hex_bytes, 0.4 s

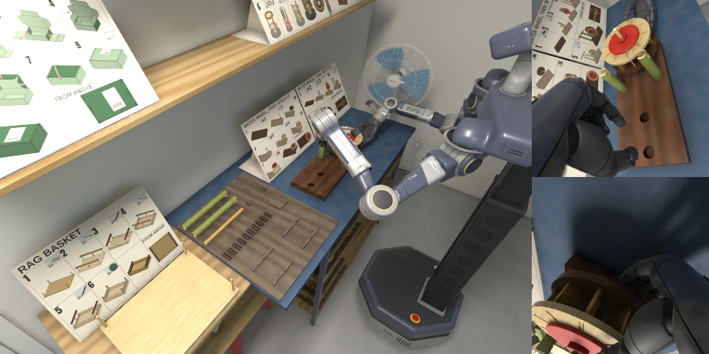R 430 901 1291, -82 0 -57, -5 100 7, 90, tips 15 -6 124, 21 99 125, 4 99 125, -12 100 122, -28 100 105. L 225 741 943, 0 100 0, -30 0 -95, 15, tips 15 -26 124, 15 -68 125, 6 -43 75, -10 -40 67, -21 -39 60. Base. Camera 990, -2 67 74, 100 2 0

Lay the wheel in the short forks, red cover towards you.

7FA7F5987800800800100800800800800800800800800800800800800800800800800800800800800800D95800800800800800800800800800800800800800800800800800800
